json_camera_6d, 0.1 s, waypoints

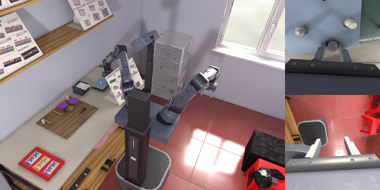R 506 -3 1808, -4 77 64, 89 32 -33, 62. L -348 -146 2325, -4 77 64, 60 -49 63, 35. Base. Camera 1441, 4 -77 -64
{"right": {"position": [0.506, -0.003, 1.808], "rotation": [0.463, -0.554, 0.691, 0.885, 0.325, -0.333], "gripper": 0.062}, "left": {"position": [-0.348, -0.146, 2.325], "rotation": [-0.795, -0.413, 0.443, 0.605, -0.492, 0.626], "gripper": 0.035}, "base": [0.000, 0.000, 0.000]}

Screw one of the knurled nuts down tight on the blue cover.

{"right": {"position": [0.506, -0.002, 1.807], "rotation": [0.457, -0.553, 0.696, 0.888, 0.322, -0.328], "gripper": 0.062}, "left": {"position": [-0.348, -0.147, 2.325], "rotation": [-0.891, -0.319, 0.324, 0.453, -0.555, 0.698], "gripper": 0.013}, "base": [0.000, 0.000, -0.001]}
